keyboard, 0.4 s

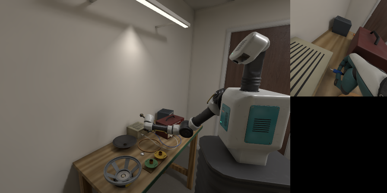R 49 605 1159, -22 95 20, 67 0 74, 0, tips 17 35 106, 19 55 108, 7 45 63, -10 43 56, -22 42 51. Base. Camera 646, 0 22 98, 100 0 0

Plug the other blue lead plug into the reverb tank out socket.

> a2 f12 w2 x1 thumb 0 -3 1 index 0 3 1
